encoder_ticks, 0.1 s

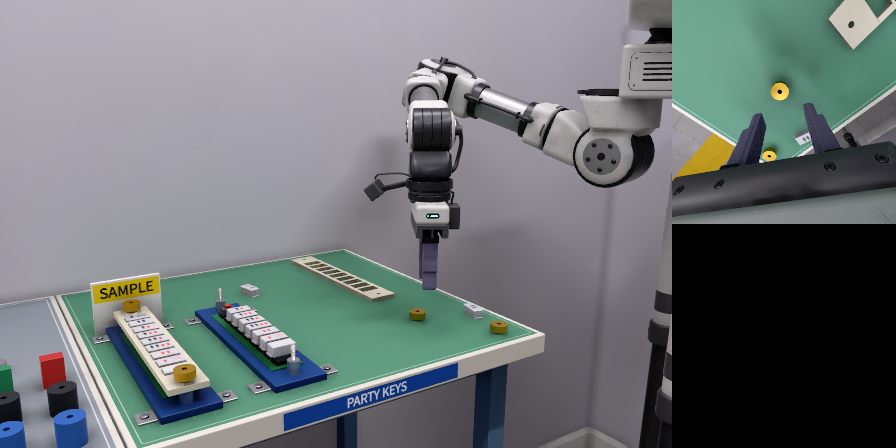R joints 19 108 -89 130 -75 78 88, 487 268 890, -1 1 -100, 36 -93 -1, 46. Torso joints 581. Base. Camera 239 1177 1186, 39 -89 -22, -92 -40 -1
2268,3282,1031,3528,1194,2938,3051,46,581,0,0,2048

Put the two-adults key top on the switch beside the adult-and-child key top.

2303,3277,1050,3625,1189,2934,2995,46,581,0,0,2048
